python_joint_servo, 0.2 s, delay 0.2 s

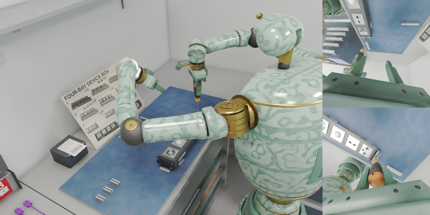R joints 113 0 -94 80 -111 107 -24, 465 68 219, 0 0 -100, 94 -35 0, 33. L joints 87 63 -58 97 147 -97 -16, 512 255 285, 12 -67 -73, 98 17 0, 55. Torso joints 281. Base. Camera -416 778 904, 72 -41 -56, -54 -84 -8
right.servo_j([1.972, -0.007, -1.641, 1.397, -1.931, 1.871, -0.420])
right.gripper.move(0.033)
left.servo_j([1.514, 1.107, -1.014, 1.697, 2.566, -1.692, -0.273])
left.gripper.move(0.055)
torso.move(0.281)
base.move(0.000, 0.000, 0.000)

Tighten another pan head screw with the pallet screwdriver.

right.servo_j([2.024, -0.009, -1.705, 1.402, -1.833, 1.794, -1.321])
right.gripper.move(0.000)
